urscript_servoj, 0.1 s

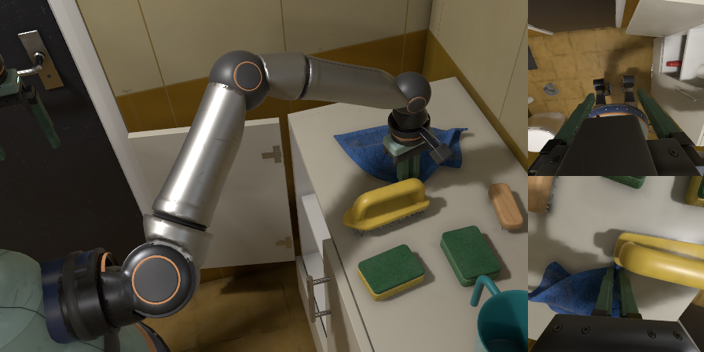R joints 126 30 108 76 46 62 76, 253 -680 865, -2 -7 -100, -22 97 -7, 8. L joints 135 4 -95 78 -46 97 -105, 346 -37 1084, 0 0 -100, 0 -100 0, 80. Torso joints 229. Camera -378 -351 1686, 67 -6 -74, -21 -97 -11
servoj([2.1959, 0.5280, 1.8925, 1.3285, 0.8053, 1.0880, 1.3293]) # right
rq_move(229) # right
servoj([2.3524, 0.0647, -1.6600, 1.3634, -0.7982, 1.6976, -1.8257]) # left
rq_move(0) # left
set_torso([0.229])

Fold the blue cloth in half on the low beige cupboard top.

servoj([2.1921, 0.5309, 1.8957, 1.3261, 0.8059, 1.0866, 1.3305]) # right
rq_move(230) # right
servoj([2.3522, 0.0624, -1.6602, 1.3605, -0.7982, 1.6984, -1.8262]) # left
